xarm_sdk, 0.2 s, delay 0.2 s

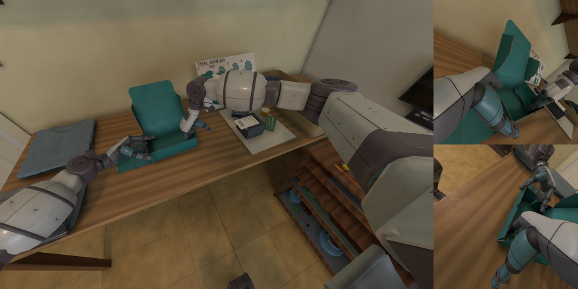R 734 -166 54, 6 -35 -94, 2 94 -35, 82, tips 21 -13 152, 22 129 153, 9 51 86. L 750 71 61, -21 -91 -35, -97 22 1, 76, tips 22 4 154, 22 -130 153, 8 -55 93. Base. Camera 211 -32 592, 60 -27 -75, -42 -91 0
right.set_servo_cartesian([734.3, -165.6, 54.2, -159.8, 3.5, -179.7])
right.set_gripper_position(587)
right.move_thumb(20.9, -12.7, 152.1)
right.move_index(21.8, 128.5, 153.0)
right.move_middle(9.0, 51.3, 86.2)
left.set_servo_cartesian([749.5, 70.6, 60.6, 178.4, -69.4, -101.5])
left.set_gripper_position(539)
left.move_thumb(21.9, 3.7, 153.8)
left.move_index(21.7, -129.9, 152.5)
left.move_middle(8.1, -54.6, 93.3)
base.move(0.0, 0.0, 0.0)

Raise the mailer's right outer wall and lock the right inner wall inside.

right.set_servo_cartesian([733.9, -173.0, 31.9, -158.4, 1.8, -179.8])
right.set_gripper_position(605)
right.move_thumb(21.0, -12.6, 152.2)
right.move_index(22.5, 133.2, 151.1)
right.move_middle(8.0, 58.3, 105.3)
left.set_servo_cartesian([751.5, 71.4, 48.1, 169.3, -70.4, -92.3])
left.set_gripper_position(521)
left.move_thumb(21.7, 1.0, 154.4)
left.move_index(11.7, -132.4, 147.5)
left.move_middle(8.1, -54.6, 92.3)
